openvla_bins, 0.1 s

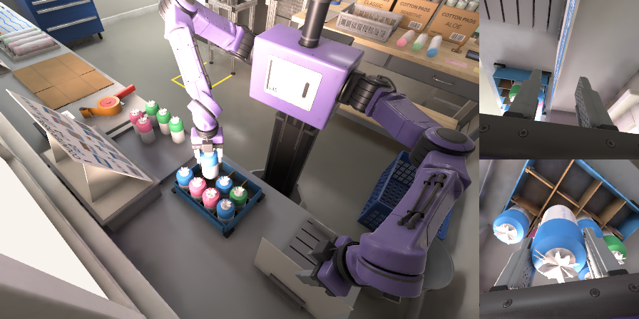R -102 -6 789, -4 63 77, 100 -4 9, 60. L 154 236 511, -29 43 85, -64 58 -51, 45. Base. Camera 808, 5 -63 -77

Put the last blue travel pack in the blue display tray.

127 138 140 128 128 128 150 128 128 128 128 128 128 121 128 128 128
